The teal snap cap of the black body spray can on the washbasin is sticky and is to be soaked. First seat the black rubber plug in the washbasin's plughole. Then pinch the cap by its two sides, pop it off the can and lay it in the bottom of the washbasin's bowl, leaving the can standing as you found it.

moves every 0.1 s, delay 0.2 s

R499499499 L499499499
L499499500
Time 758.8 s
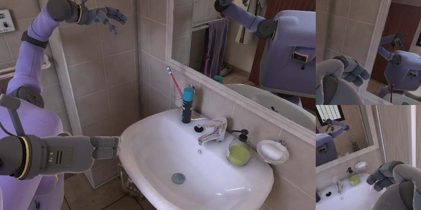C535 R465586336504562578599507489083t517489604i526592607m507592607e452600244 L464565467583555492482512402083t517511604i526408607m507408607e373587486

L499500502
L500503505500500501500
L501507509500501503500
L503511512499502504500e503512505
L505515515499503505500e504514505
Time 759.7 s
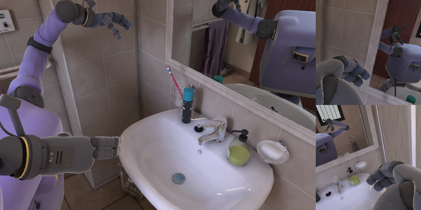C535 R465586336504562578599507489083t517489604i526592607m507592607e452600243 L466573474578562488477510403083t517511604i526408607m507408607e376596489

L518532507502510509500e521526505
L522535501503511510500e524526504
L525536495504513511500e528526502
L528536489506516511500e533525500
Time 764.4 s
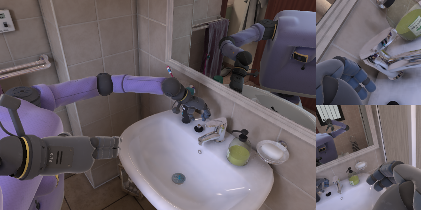C535 R465586336504562578599507489083t517489604i526592607m507592607e452600244 L542658451513597521401514499026t517480605i526439606m507439606e442627467

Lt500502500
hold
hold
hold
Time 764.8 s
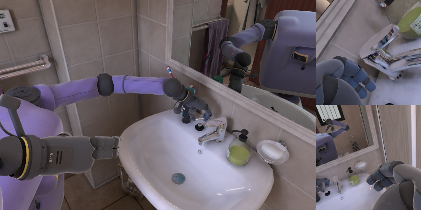C535 R465586336504562578599507489083t517489604i526592607m507592607e452600244 L543658451514597521401514499031t517483606i526437607m507437607e442627467

L500499501501499500500
L502499502502497501500
L506498504503494502500
L508498506504492503500
L509499507505491503500
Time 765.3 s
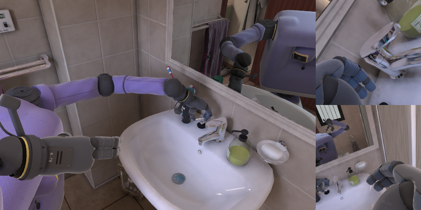C535 R465586336504562578599507489083t517489604i526592607m507592607e452600244 L543659452513597522401513497031t517483606i526437607m507437607e443627466

L508499507505491503500
L506499505504493502500
L503498503503496501500
hold
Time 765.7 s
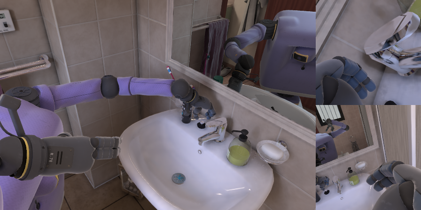C535 R465586336504562578599507489083t517489604i526592607m507592607e452600244 L547659455505595529402509485031t517483606i526437607m507437607e449625459

L499498500
hold
hold
hold
L498502500
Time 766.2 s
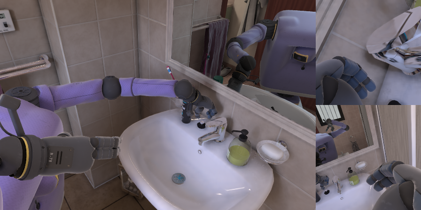C535 R465586336504562578599507489083t517489604i526592607m507592607e452600244 L548659456503595532402509482031t517483606i526437607m507437607e451625456

L498506502
L498513504
L497517506
L497519507
L497519506
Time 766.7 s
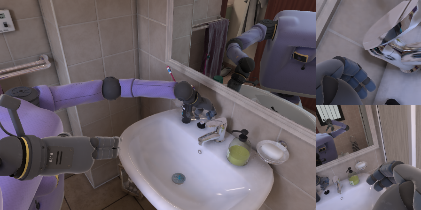C535 R465586336504562578599507489083t517489604i526592607m507592607e452600244 L548662457503595532402509482031t517483606i526437607m507437607e450626457

L497514505
L497509503
hold
hold
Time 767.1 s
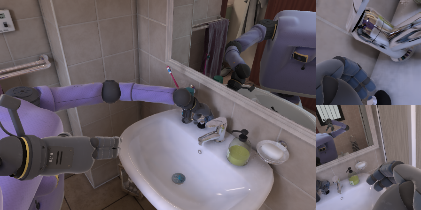C535 R465586336504562578599507489083t517489604i526592607m507592607e452600244 L547670460503595532402509482031t517483606i526437607m507437607e449630457

L499498500
hold
Lt500494500i500506500m500506500
hold
